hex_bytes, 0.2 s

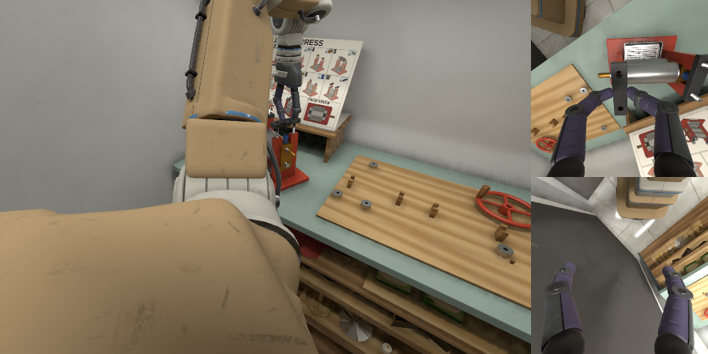R 348 180 -249, 0 100 0, -17 0 99, 126, tips 0 -74 146, 0 74 147. L 57 254 617, 1 100 0, -50 1 87, 16, tips 0 17 145, 0 -15 145. Base. Head 80 36. Camera 478, 0 59 81, 100 0 0

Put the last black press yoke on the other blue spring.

8008008008008008000008008008008008008008007FF829800800800FCA800800800800800800800800800800800
